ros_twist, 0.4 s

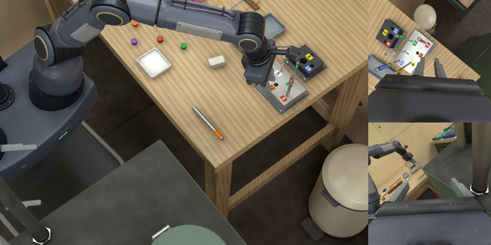R 385 -94 238, 51 81 -28, 71 -58 -39, 110. L 547 506 110, 22 18 -96, 43 -90 -7, 24. Camera 990 -159 1383, -36 30 -88, 70 72 -4

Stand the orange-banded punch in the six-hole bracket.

right_twist: {linear: {x: 0.000, y: 0.000, z: 0.000}, angular: {x: 0.00, y: 0.00, z: 0.00}}
right_gripper: {position: 0.110}
left_twist: {linear: {x: -0.065, y: -0.170, z: -0.033}, angular: {x: -0.19, y: 0.72, z: -0.41}}
left_gripper: {position: 0.024}
